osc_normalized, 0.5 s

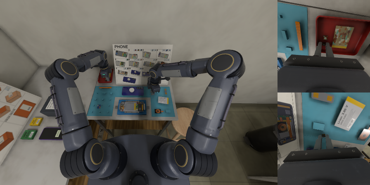R 484 -102 789, 0 0 -100, -97 -26 0, 13. L 624 253 783, -3 -1 -100, 100 5 -3, 14. Base. Head 0 56. Camera 45 0 1444, 56 0 -83, 0 -100 0

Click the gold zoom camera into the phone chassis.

[-0.001, 0.001, -0.041, 0.000, 0.000, 0.000, 0.88, 0.000, 0.000, 0.000, 0.000, 0.000, 0.000, 0.75, 0.000, 0.000, 0.000, 0.000, 0.000]
